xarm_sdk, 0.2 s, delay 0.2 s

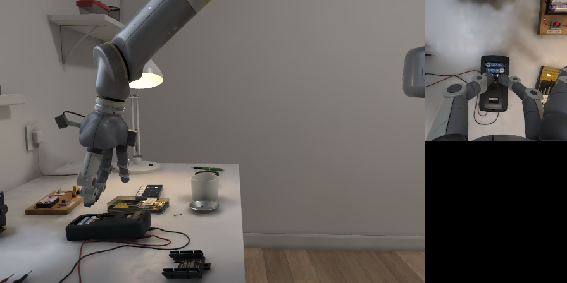R 635 490 89, 17 16 -97, 71 -71 0, 9, tips 0 -18 175, 30 124 158, 0 14 176, -30 124 158. Camera -101 808 313, 74 -66 -15, -66 -75 0
arm.set_servo_cartesian([634.7, 489.8, 89.1, 179.8, -13.4, 44.9])
arm.set_gripper_position(50)
arm.move_thumb(0.0, -18.3, 174.6)
arm.move_index(30.3, 123.9, 157.8)
arm.move_middle(0.0, 13.9, 175.7)
arm.move_ring(-30.3, 123.9, 157.8)

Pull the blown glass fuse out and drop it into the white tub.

arm.set_servo_cartesian([636.0, 489.9, 71.5, 180.0, -9.2, 44.8])
arm.set_gripper_position(0)
arm.move_thumb(0.0, -7.3, 171.3)
arm.move_index(30.3, 122.4, 158.3)
arm.move_middle(0.0, -2.0, 170.9)
arm.move_ring(-30.3, 122.4, 158.3)
